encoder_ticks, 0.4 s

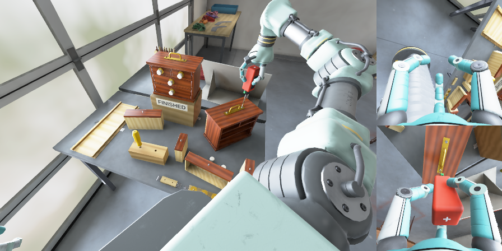R joints 112 84 -98 73 135 -130 67, 369 -663 1152, 1 -1 -100, 85 -53 2, 37, tips 0 -19 145, 30 8 145, -20 22 145. L joints 61 66 -60 136 105 -104 -88, 405 268 1050, 28 -14 -95, 95 -8 29, 43, tips 0 30 147, 26 -15 147, -26 -15 147. Torso joints 475. Base. Head -40 47. Camera 86 -52 1510, 52 -44 -73, -64 -77 0
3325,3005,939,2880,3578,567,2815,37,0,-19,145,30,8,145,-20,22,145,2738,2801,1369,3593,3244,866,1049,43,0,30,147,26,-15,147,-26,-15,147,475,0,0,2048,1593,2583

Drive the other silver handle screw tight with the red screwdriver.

3308,3006,960,2873,3582,560,2644,22,0,-9,141,0,16,136,-5,-7,132,2738,2802,1369,3595,3244,866,1051,43,0,29,146,26,-15,147,-26,-15,146,475,0,0,2048,1594,2583
